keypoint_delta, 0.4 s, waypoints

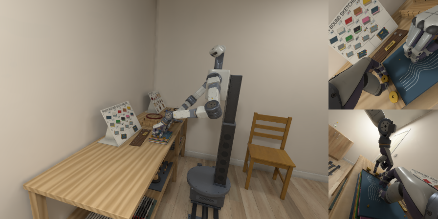R 25 541 1330, -32 75 -58, -36 -67 -65, 9, tips 16 37 122, 24 61 125, 7 61 125, -10 40 66, -21 39 59. L -22 534 1217, 0 100 -1, 91 -1 -41, 15, tips 13 -29 124, 24 -60 125, 6 -59 125, -10 -40 59, -21 -40 53. Base. Camera 590, 1 25 97, 100 -5 0

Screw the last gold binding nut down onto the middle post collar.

R499514502512522525488481482t499468504i500500500m500500500r500500500l500500500 L499501499481500499521500503t504479494i498512496m500512495r500499498l500499499 B500500500
